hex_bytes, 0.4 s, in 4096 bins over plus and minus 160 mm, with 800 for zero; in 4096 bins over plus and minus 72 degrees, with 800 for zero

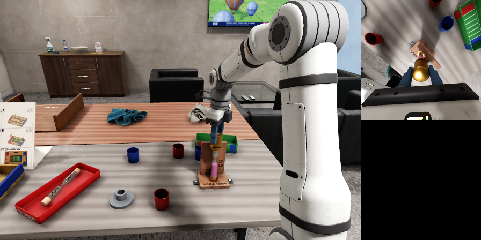R 138 408 732, 0 100 0, 55 0 83, 41. Camera 620, 0 42 91, 100 -1 0

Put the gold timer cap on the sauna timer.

8067F9803809808B40B7C
